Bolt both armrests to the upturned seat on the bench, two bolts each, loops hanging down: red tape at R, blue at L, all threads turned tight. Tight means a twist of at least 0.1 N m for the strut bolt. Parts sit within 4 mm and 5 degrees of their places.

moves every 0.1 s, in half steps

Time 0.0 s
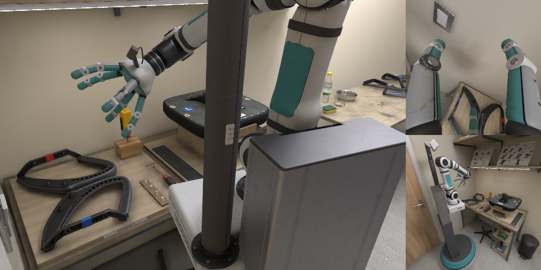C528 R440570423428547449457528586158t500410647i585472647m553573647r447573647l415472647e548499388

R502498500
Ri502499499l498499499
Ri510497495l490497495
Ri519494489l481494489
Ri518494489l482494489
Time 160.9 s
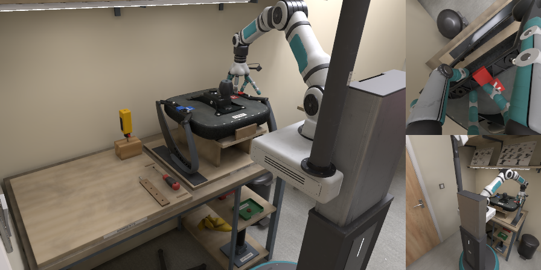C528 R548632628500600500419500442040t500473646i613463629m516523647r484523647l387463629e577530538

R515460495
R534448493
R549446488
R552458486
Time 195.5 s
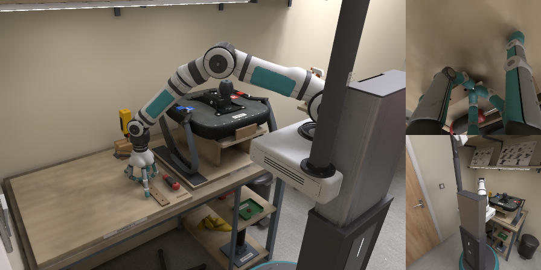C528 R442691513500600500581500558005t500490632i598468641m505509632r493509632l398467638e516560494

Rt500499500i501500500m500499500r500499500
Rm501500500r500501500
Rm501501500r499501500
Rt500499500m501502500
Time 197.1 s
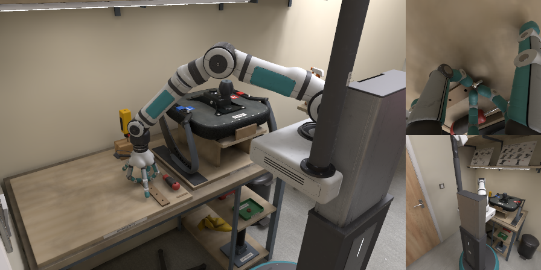C528 R442691513500600500582500557017t500484632i610465632m510513633r490513632l388463630e516560494

R502496500500520500500
R500496502500528500500
R498498500500532500500
R500498500500532500500
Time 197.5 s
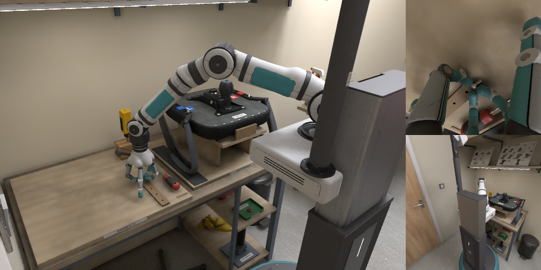C528 R442691513500600500593500537017t500484632i613463629m510513633r490513632l388463629e516561494

R500498500500530500500
R502498502500524500500
R502498500500518500500
R502498500500514500500
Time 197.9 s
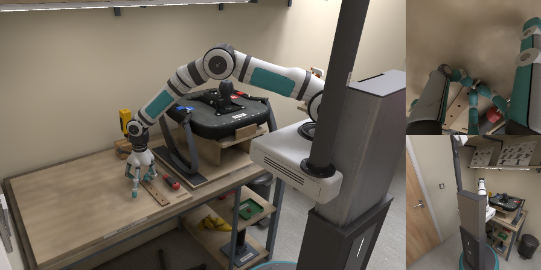C528 R441691514500600500598500521017t500484632i613463629m510513633r490513632l388463629e516561495

R502498500500508502500
hold
R502496498500500500500
hold
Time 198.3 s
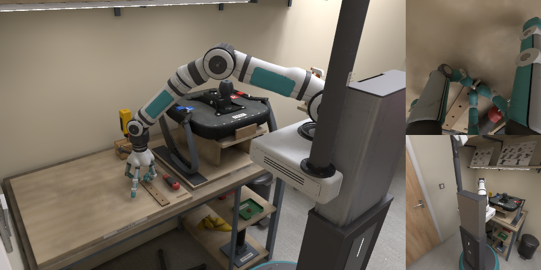C528 R441691514500600500598500519017t500484632i613463629m510513633r490513632l388463629e516561495

hold
hold
hold
R502498498
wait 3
Rt500503500m498497500r502498500
Rt500504500m497496500r503496500
Rt500504500m497496500
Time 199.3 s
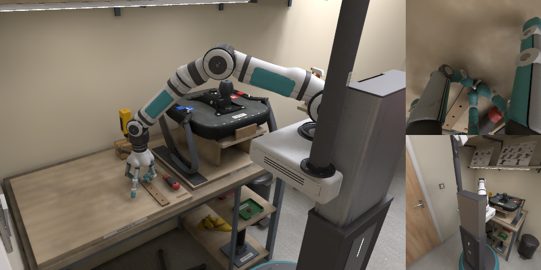C528 R441691513500600500598500519013t500486632i613463629m508512633r491512632l388463629e516561495

Rt500505500m497496500r503496500
Rt500505500m497496500r503496500
Rt500500499m499499499r500499500
Rt500501498i497501502m498498497r501498497l502501502
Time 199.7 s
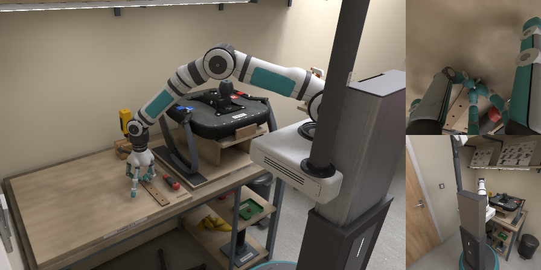C528 R441691514500600500598500519007t500489633i613463629m507509634r493510634l388463629e516561495

Rt500502497i494502505m498497496r502497496l506502505
Rt500504498i494502505
Ri494502505m498497498l506502505
Ri494502505l506502505
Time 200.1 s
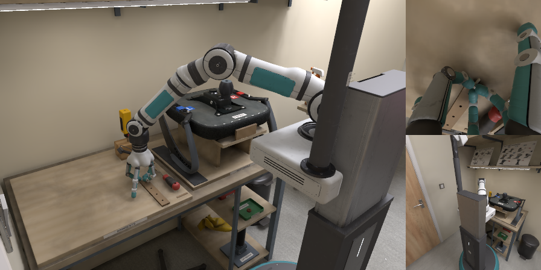C528 R441691513500600500598500519006t500489632i607465634m507509632r493509632l393465634e516561495

Ri494502505r502498499l506502505
Ri494502504r502499499l506502504
Ri494502504m497497498l506502504
hold
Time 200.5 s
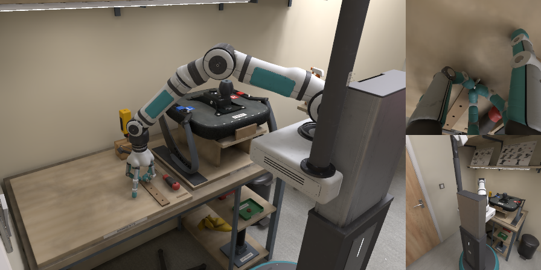C528 R441691513500600500598500519006t500490632i599467640m507509633r494509632l400468639e516561495

Rt500501499i496502502m498498499r501500500l505501503
Rt500502499i498501501m498498498l502501501
Rm498497497r502499499
Rt500503498i499500501l501500500
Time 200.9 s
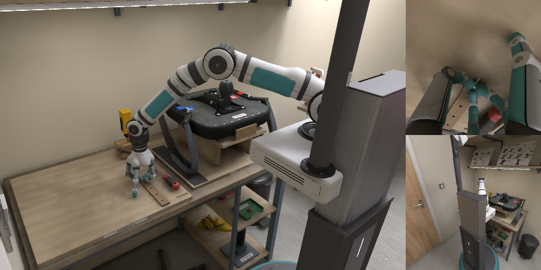C528 R441691513500600500598500519006t500489632i596469641m506509633r494509632l404469642e516561495

R504496499l502500501
R504490499i498501501m498497498
R502484500t500502499r501499500
R502478500i501500499m498498499r501500500l499500499
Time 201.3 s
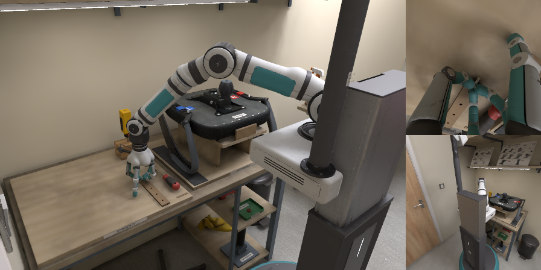C528 R441690513500600500598500519005t500489632i594469643m507509632r494509632l406469642e516560494

R502476500i503499498l497499498
R502474498t500502498i504499498l496499498
R502472498
R502474500
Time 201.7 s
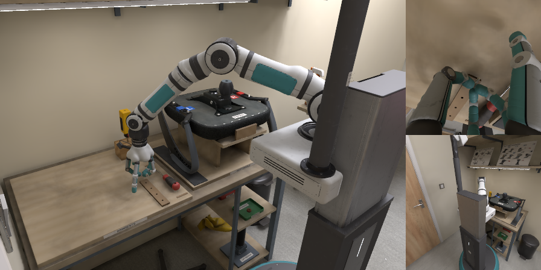C528 R441685513500600500598500519006t500489632i598468640m506509633r494509632l402468640e518556494

R502482500
R502490500r501499499l501500500
Ri499500500
Ri499500501l501501501
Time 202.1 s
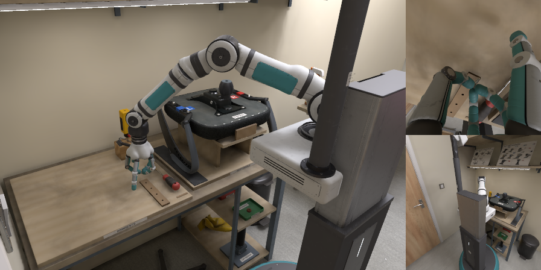C528 R441683513500600500598500519006t500489632i598468640m506509633r494509632l402468640e518555494

Rt500503498i499500501
Ri499500501l501501501
hold
hold
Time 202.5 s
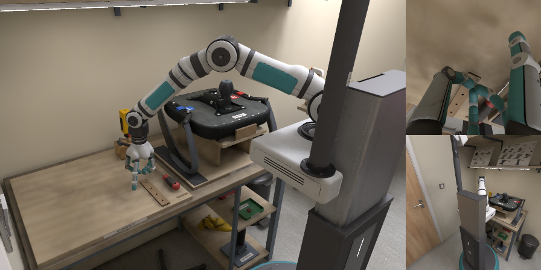C528 R441683513500600500598500519006t500489632i597468641m506509633r494509632l404469641e518555494

R505482497500494500500
R505466495500484500500i499500500m498497498l501500501
R508450491500468500500
R511444488500454500500
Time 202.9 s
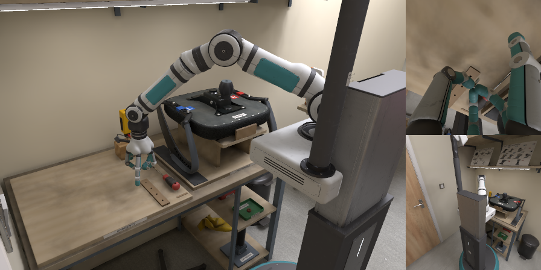C528 R442675512500600500593500536005t500489632i596469642m506509633r494509632l404469642e520550493

R511446484500440500500t500503497i499501501l501500500
R514454482500432500500i498501501
R513464484500430500500
R513472484500430500500l501500501
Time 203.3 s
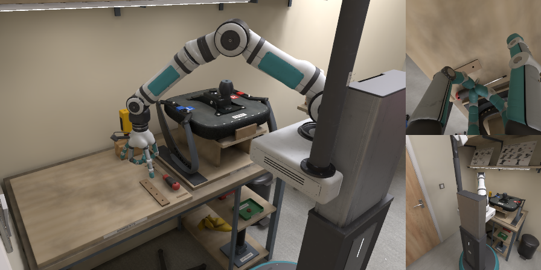C528 R445666509500600500564500577005t500489632i594470643m506509633r494509632l405469642e524542491

R513478484498428500500
R514480482498428500500
R514482482500430500500
R513484484500430500500r500499499l499500499
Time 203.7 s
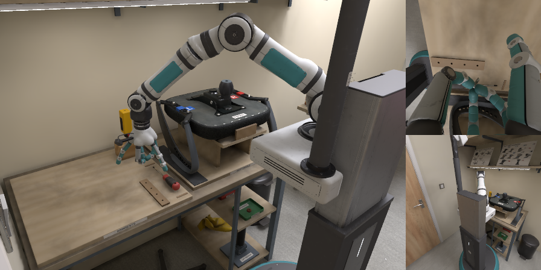C528 R447663505500600500522500597005t500489632i594470643m506509633r494509632l406469643e526538489

R513486486500430500500
R513486486500428500500
R513486484500428500500l501500500
R513488484500430500500
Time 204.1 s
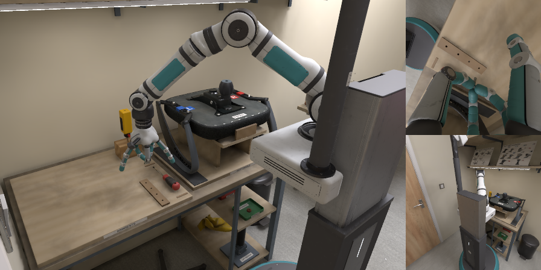C528 R449660502500600500463500593006t500490632i594470643m506509633r493509632l406469643e528534487

R513490484500430500500
R511488486500428500500
R511488486500428500500
R513490484500430500500
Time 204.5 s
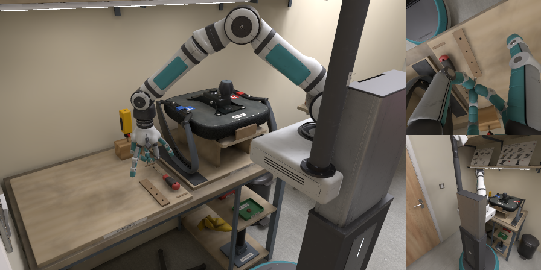C528 R451658499500600500425500566006t500490632i594470643m506509633r493509632l407469643e530532485

R513490484500430500500
R513488486500432500500
R513492488500440500500
R510492490500452500500
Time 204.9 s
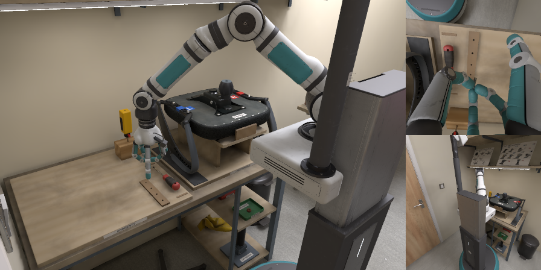C528 R453657496500600500402500517006t500490632i594470643m506509633r493509632l407469643e532529484

R508494491500466498500
R507494493500476498500
R505496497500488500500
hold
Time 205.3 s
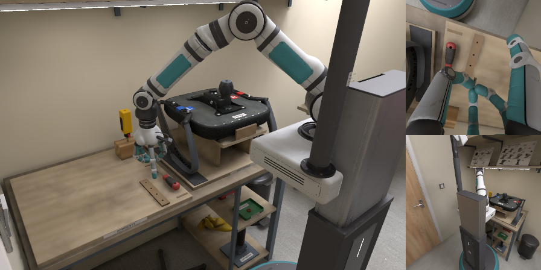C528 R454656495501600500400501502006t500490632i594470643m506509633r493509632l407469643e532528483

hold
Ri503499498r502499499l497499498
Ri504499498l496499498
Rl496499498
Ri504499498l496499498
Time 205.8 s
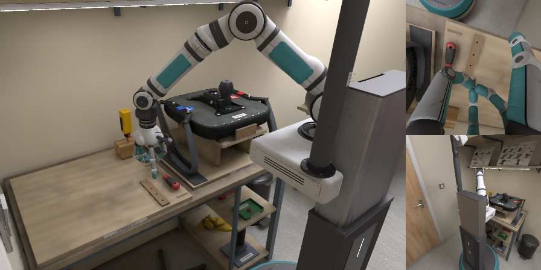C528 R454656495501600500400501503006t500490632i597469641m506509633r493509632l403468641e532528483

Ri503499498l497499498
Rm499498498
hold
Ri502499498r501498499l498499498
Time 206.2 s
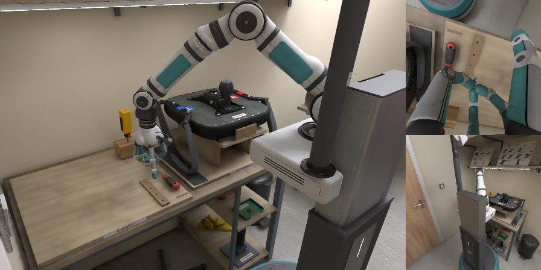C528 R454656495501600500400501503006t500490632i600468639m506509633r494509632l400467639e532528483

hold
hold
R507496493508496502500
R513494484518494502500
R519492475530492502500
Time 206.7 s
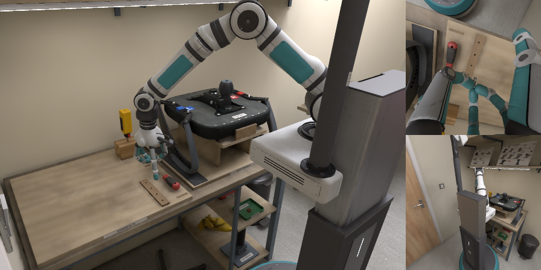C528 R455656493500600507400500500006t500490632i601467637m506509633r494509632l399467638e533527481

R522492470538488504500
R528494465544484507500
R530498463547480512500
R530504465548476516500
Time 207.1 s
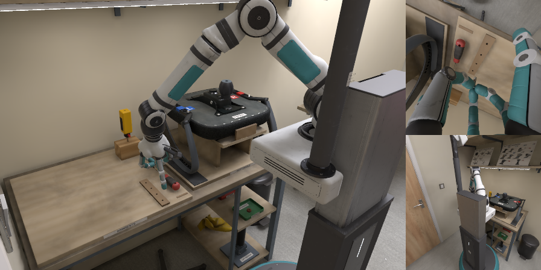C528 R460655487493593537401497488006t500490632i602467637m506509633r494509632l399467638e536524469

R529514467547476518500
R526528473545474519500
R522540480541472519500
R517548489533474517500
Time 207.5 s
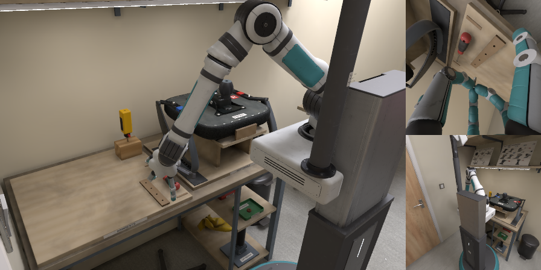C528 R465659482475576560405492470006t500490632i602467637m506509633r494509632l399467638e534527457

R511552494523476517500
R507546497514482513500
R506534501509488508500
R504522503505492505500
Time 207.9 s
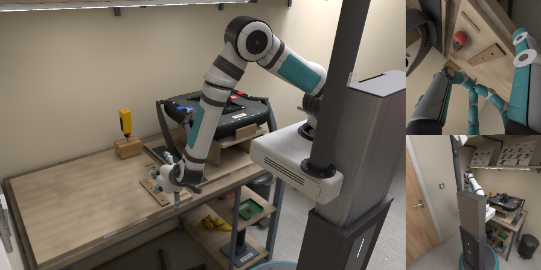C528 R466670481457562566412489453006t500490632i602467637m506509633r494509632l399467638e529536451

R504514503503496505500
hold
hold
hold
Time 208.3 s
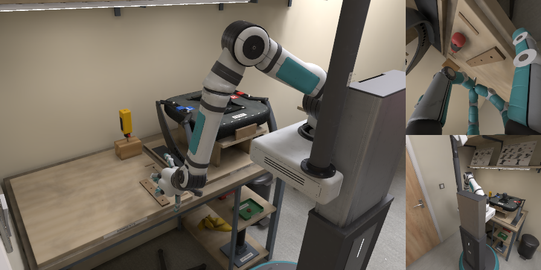C528 R466672481455560566413488452006t500490632i602467637m506509633r494509632l399467638e527538451

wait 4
R500498502
hold
hold
hold
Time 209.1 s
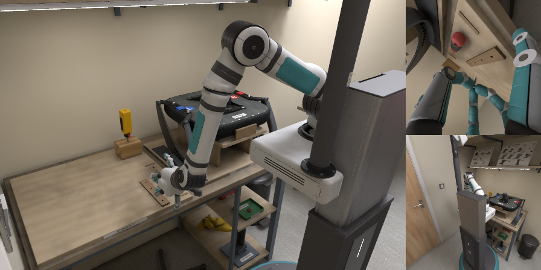C528 R466672481455560566413488452006t500490632i602467637m506509633r494509632l399467638e527538451

R502500500494500499500
R502502500488502498500
R504502503482504496500
R504506503477506493500
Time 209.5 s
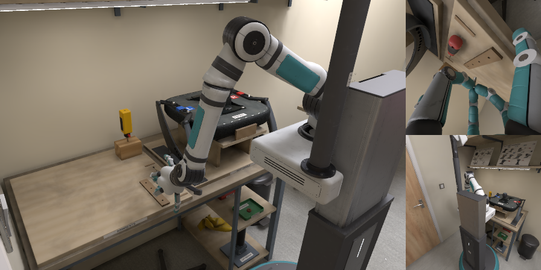C528 R466673482458568560412485455006t500490632i602467637m506509633r494509632l399467638e528536453

R504510503473506492500
R502514502471506494500
R504520503469506494500
R502522502469506494500
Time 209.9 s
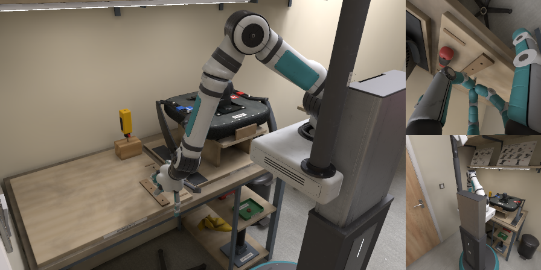C528 R466678481464581545409480463006t500490632i602467637m506509633r494509632l399467638e529533460

R502524502473506494500
R504526503478506496500
R504522501484504497500
R504518501488502498500
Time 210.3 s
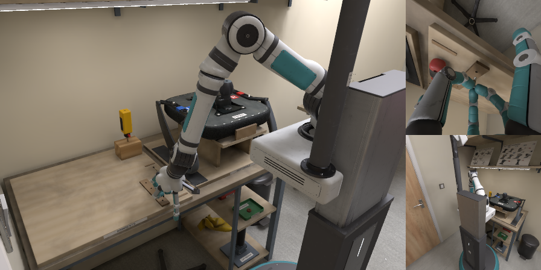C528 R467683481468588535407478469006t500490632i602467637m506509633r494509632l399467638e527534465

R504512501492502498500
R504508501494500499500
R502502500
R502500500500500500500
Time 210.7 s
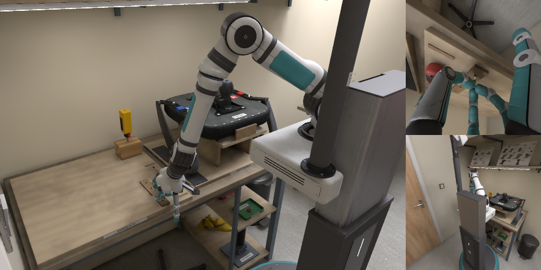C528 R467685481469590531407478470006t500490632i602467637m506509633r494509632l399467638e527535466

R502498500
hold
hold
R502502502
R502506502
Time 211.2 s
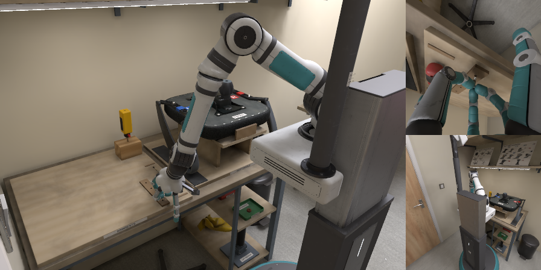C528 R467686482469590531407478471006t500490632i602467637m506509633r494509632l399467638e526535466

R502506502
R500504502
R500504502
R500504502
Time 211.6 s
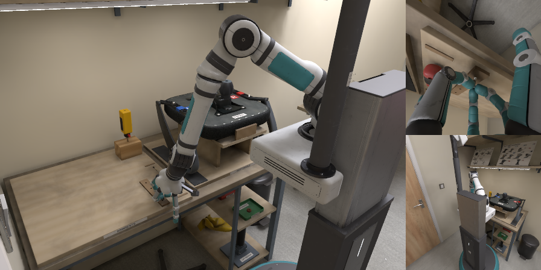C528 R466687482469590531407478471006t500490632i602467637m506509633r494509632l399467638e525536466

hold
hold
hold
hold
R502498500
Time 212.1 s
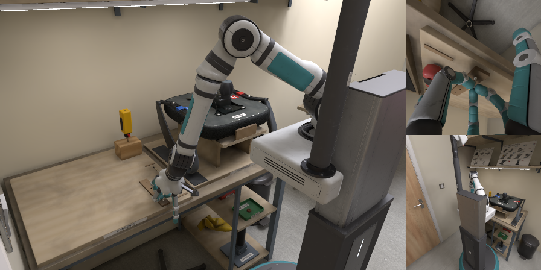C528 R466687482469590531407478471006t500490632i602467637m506509633r494509632l399467638e525537466

hold
hold
R500500500
hold
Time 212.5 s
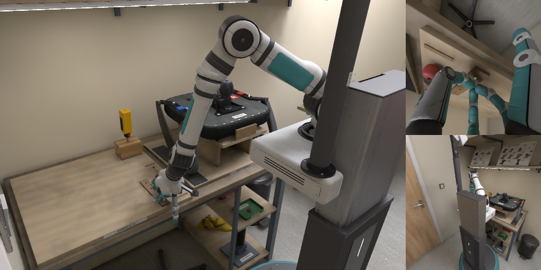C528 R466687482469590531407478471006t500490632i602467637m506509633r494509632l399467638e525537466

R500500502
R500502502
hold
Ri504499497l496499497
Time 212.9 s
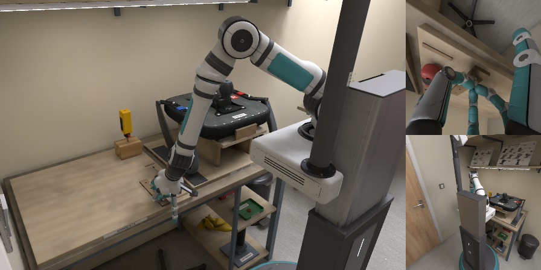C528 R465688483469590531407478471006t500490631i602467637m506509633r493509632l399467638e525537467

hold
hold
Ri504499497m499499499r501499499l496499497
Rl496499497
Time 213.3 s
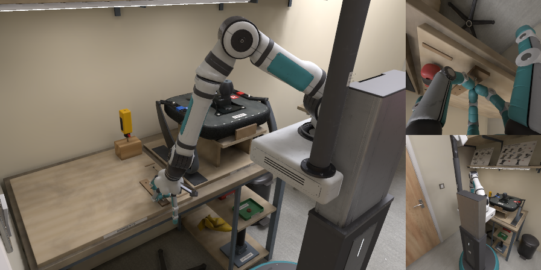C528 R465688483469590531407478471006t500490631i605466635m507509633r493509632l395466635e525537467

Ri503499497
hold
hold
R504498501502500502500
